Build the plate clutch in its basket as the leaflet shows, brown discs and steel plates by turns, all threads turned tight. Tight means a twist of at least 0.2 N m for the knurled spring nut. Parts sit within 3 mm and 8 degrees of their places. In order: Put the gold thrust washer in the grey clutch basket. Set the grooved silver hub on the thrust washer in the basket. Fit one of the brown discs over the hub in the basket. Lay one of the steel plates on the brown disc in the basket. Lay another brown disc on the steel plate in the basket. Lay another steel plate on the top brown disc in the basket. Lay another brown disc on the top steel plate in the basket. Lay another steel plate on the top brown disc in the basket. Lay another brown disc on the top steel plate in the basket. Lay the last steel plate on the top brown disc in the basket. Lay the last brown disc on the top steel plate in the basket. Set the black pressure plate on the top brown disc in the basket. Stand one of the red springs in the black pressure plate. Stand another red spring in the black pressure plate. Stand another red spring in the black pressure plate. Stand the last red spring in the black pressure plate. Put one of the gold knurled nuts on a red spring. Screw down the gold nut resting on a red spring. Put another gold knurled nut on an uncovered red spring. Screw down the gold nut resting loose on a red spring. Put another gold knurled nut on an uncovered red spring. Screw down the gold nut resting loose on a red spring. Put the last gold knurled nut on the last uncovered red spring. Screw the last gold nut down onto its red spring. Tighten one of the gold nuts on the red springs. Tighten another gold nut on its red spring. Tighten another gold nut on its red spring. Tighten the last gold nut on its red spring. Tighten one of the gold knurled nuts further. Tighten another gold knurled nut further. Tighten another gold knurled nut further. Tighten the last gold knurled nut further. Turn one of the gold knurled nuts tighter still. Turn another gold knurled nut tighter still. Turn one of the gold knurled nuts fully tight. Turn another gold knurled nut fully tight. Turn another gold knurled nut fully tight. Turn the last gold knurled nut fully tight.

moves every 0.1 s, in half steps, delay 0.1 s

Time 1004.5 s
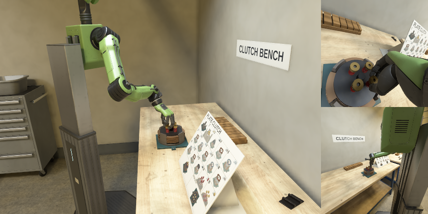C519 R504636560498600502577502436017t512530624i524560625m506562625r490541558e449567513

R500500498500524498500r500501499
R500500498500524498500
R500500498498524499500t510535484m498481491r499501499
R500500500498522499500
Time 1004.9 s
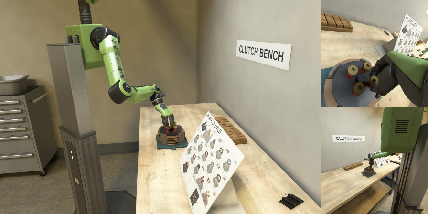C519 R504636560499600501565501424016t510530624i525560624m507563625r490542556e449572517

R500500500498518499500
R500500498500512500500t512535484
R500500498500506500500
hold
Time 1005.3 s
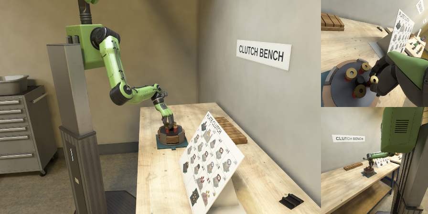C519 R504636560500600500555500416016t510530624i525559624m506563625r489543556e449574521

hold
Rt508522493i497491497m499488495
Rt501504499i499498499m500498499
Rt500499500i500501500m500501500
Rt500498500i501502500m500502500
Rt501497500i500504500m500503500
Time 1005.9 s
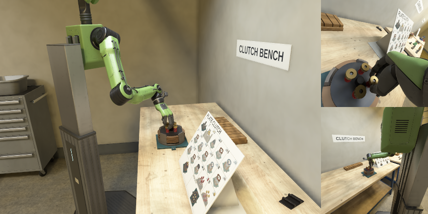C519 R504636560500600500554500416020t510528624i525561625m506564626r489543556e449575521

Rt502497500i500505500m500504500r500499502
Rt503498500i499505500m500503500r500499505
Rt503500500r501499505
R500498500500496500500t503501500r501499506
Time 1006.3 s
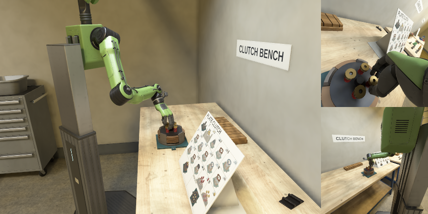C519 R504636560500600500554500416028t512525624i525567625m506568626r489542559e449575521

R498498500500490500500r500499505
R498500499502482500500r500499504
R498500499502474501500
R498500499500468502500
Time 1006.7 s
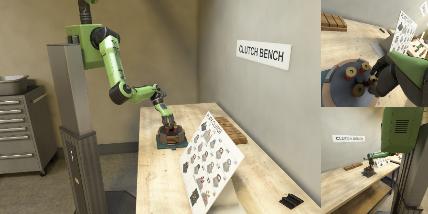C519 R504636560500600501562501421027t515526624i524568625m506568626r490540565e449573519

R500498500500466502500
R498500500502466501500
R500500500502468501500
R498500500500472502500
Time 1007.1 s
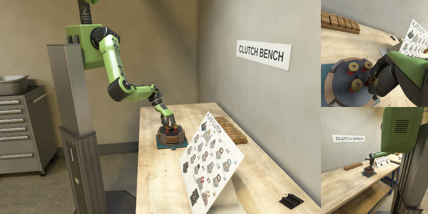C519 R503636560498600501579503439027t515526624i524568625m506568626r490540566e449567513

R500500500500480500500
R498500500500488500500
R500500502500494500500
hold
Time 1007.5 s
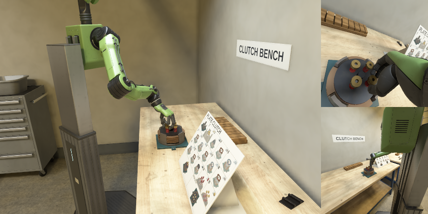C519 R503636560497600501586503449027t515526624i524568625m506568626r490540566e450563509

hold
Rt500506501i500495501m500494500
Rt500510501i500490501
Rt500502500i499495500m500494499
Rt501502499i499497499
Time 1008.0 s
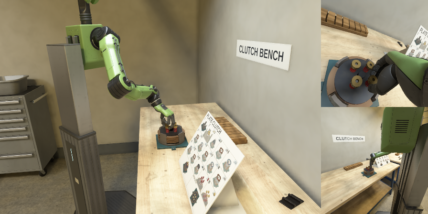C519 R503636560497600501586503450021t514528625i525564626m506564626r490540566e450563509

Rt502515495i498492497m500494497r500500499
Rt503529490i498486495m499489495r500500497
Rt505540482i497480492m499484492
Rt505533487i497483494m499487495r500500497
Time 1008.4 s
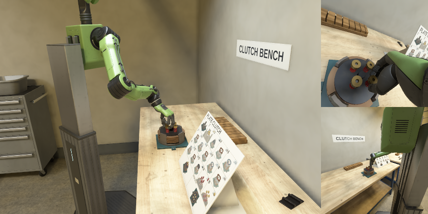C519 R503636560497600501586503450018t514529625i524563626m506562625r490540564e450563509

R500498500500502500500t505529489i497484495m500489496r500500497
R500498500500510500500
R500500500500518500500i497484494m500490495r500500497
R500500502500522500500t505532486i496483493m499488494
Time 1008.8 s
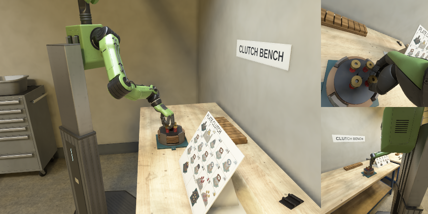C519 R503636560497600501585503447016t514530625i525562626m506560625r490540561e450563510

R500500500500522498500t505527490i497486495m499491496r500501497
R500500500500524498500t508530488i497485494m499489495
R500500500500524498500t509534485i496482493m500487493
R500500500498524500500t510537484i496481493m500485493r500501499
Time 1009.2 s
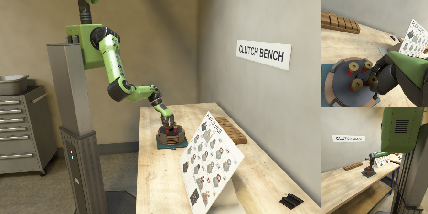C519 R503636560498600502575502434016t511531624i525562626m506561625r490541557e449568513

R500500500498524500500t511536484
R500500500500524498500t513536484r500501499
R500500500500524498500t514534485i495484493m499486493r500501499
R500500500498520499500t515532487i495485494m498486494
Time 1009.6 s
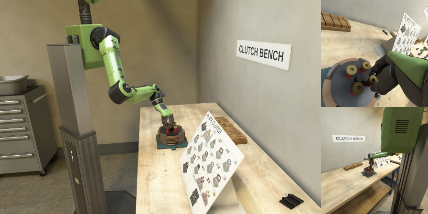C519 R503636560499600501563501423015t508531624i526560625m507561625r490542556e449572517

R500500500498516500500t515531487i495486494m498487494
Rt514530488
Rt515530488m500488494
R500500498t515531487
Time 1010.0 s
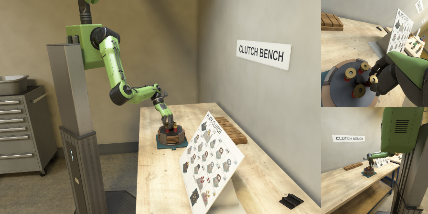C519 R503636560500600500554500416015t510531624i525561625m505561625r490543555e449574521

Rt515532486i496484493m500488494
Rt509520494i497490497m500492497
Rt501503500i499498500m500499500
Rt499499500i500501500m500501500
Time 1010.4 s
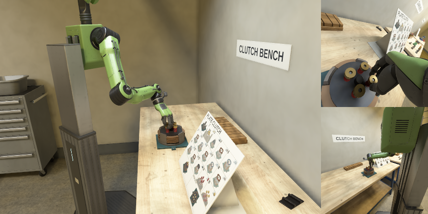C519 R503636560500600500554500416016t511530624i525562626m505561625r490543555e449574520

Rt499498500i500502500m500502500
Rt500497499i500503499m500504499
Rt501495500i500505500m500506500r500499502
Rt504497500i499504500m500504501r500499505
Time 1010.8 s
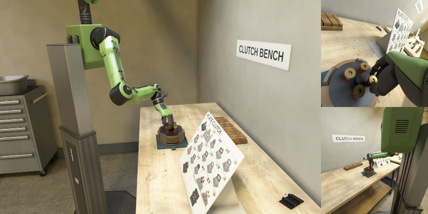C519 R503636560500600500554500416023t510527624i525565625m505565625r490543555e449574520

Rt504499500m501501501r500497506
R500500500500498500500t503501500i499500500m501500500r500498506
R500500500502490500500r500499505
R500498500502480500500t501501500r500500504
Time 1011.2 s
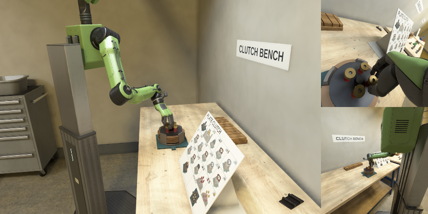C519 R503636560500600500555500417028t514525624i524568626m506567625r490540563e449574520

R500498500500474502500
R500500500500470502500
R500500500502466501500
R498500500502466501500
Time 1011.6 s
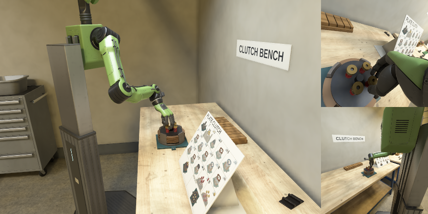C519 R504636560499600501570502429027t514525624i524567626m506568625r490540566e449570516

R498500500500468502500
R498500500500472502500
R500500500500478500500
R500500500502486500500
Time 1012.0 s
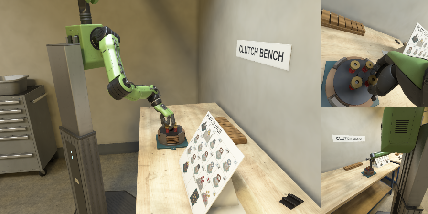C519 R503636560497600501584503446027t514525624i524567626m506568625r490540566e450564511

hold
hold
hold
Rt501505500i500494500m500495500
hold
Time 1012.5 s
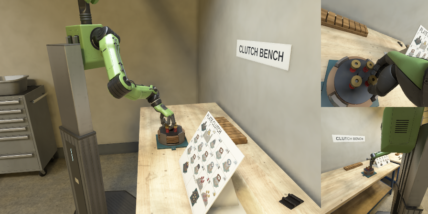C519 R503636560497600502586503450027t515526624i524567626m506567625r490540566e451562509

Rt500505500i500494500m500495500
Rt500499500i499499500m500495500
Rt500504499i499496499m500498500
Rt502519494i498489496m499493496r500500498
Rt504531488i497483494m499488493r500500497
Rt503527490i498485495m499490495r500500497
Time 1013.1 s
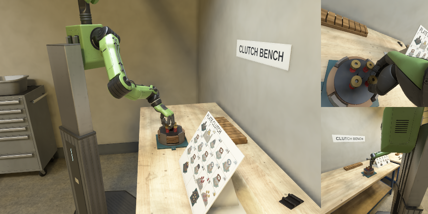C519 R503636560497600502586503450019t514529624i524563626m506561625r490540565e451562509

R499498502498502500500r500500497
R500498502498510500500r500500497
R500500502500518500500t504525491m500492497r500500497
R500500502500522498500t505529489i496483494m500491496r500501497
